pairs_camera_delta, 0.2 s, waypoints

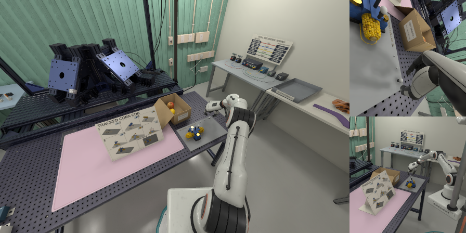R 342 -14 1125, 15 45 88, -94 -22 27, 26, tips 21 33 176, 22 100 178, 9 62 105, -14 57 94, -30 55 85. Base. Camera 848, 0 -71 -71

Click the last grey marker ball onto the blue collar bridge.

position x=+0 y=+1 z=+1 rotation rx=+0.3 ry=+0.0 rz=+0.1 grip=-1 thumb thumb_x=+0 thumb_y=+0 thumb_z=+0 index index_x=+1 index_y=-1 index_z=+0 middle middle_x=+0 middle_y=+1 middle_z=+0 ring ring_x=+0 ring_y=+0 ring_z=+0 little little_x=+1 little_y=+0 little_z=+0 | base forward=+0 left=+0 turn_left=+0.0
